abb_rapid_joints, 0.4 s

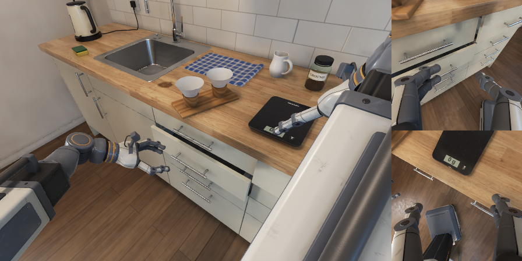R joints 49 115 19 16 -103 60, 390 -465 1060, 33 3 -94, -22 -97 -11, 126, tips 0 -75 146, 12 74 147, -12 74 147. L joints -10 76 47 60 -63 -3, 546 -106 858, 20 -81 -55, -98 -21 -5, 65, tips 0 44 146, 12 -38 147, -12 -38 147. Torso joints 597. Camera 110 -190 1370, 73 -5 -68, -11 -99 -4
T_ROB_R: MoveAbsJ [49.4,114.9,18.9,16.2,-102.9,59.7], vmax, fine, tool0;
T_ROB_R: g_MoveTo 126.1;
T_ROB_R: Set_thumb [0.0,-74.9,145.6];
T_ROB_R: Set_index [11.5,73.6,146.7];
T_ROB_R: Set_middle [-11.5,73.6,146.7];
T_ROB_L: MoveAbsJ [-9.8,75.8,47.1,59.6,-62.6,-2.8], vmax, fine, tool0;
T_ROB_L: g_MoveTo 65.3;
T_ROB_L: Set_thumb [0.0,44.4,146.0];
T_ROB_L: Set_index [11.5,-38.0,146.7];
T_ROB_L: Set_middle [-11.5,-38.0,146.7];
Set_torso [597.4];

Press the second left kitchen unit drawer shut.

T_ROB_L: MoveAbsJ [-20.8,68.9,66.2,60.4,-48.0,1.1], vmax, fine, tool0;
T_ROB_L: g_MoveTo 59.7;
T_ROB_L: Set_thumb [0.0,39.0,145.7];
T_ROB_L: Set_index [11.5,-38.0,146.9];
T_ROB_L: Set_middle [-11.5,-38.0,146.9];
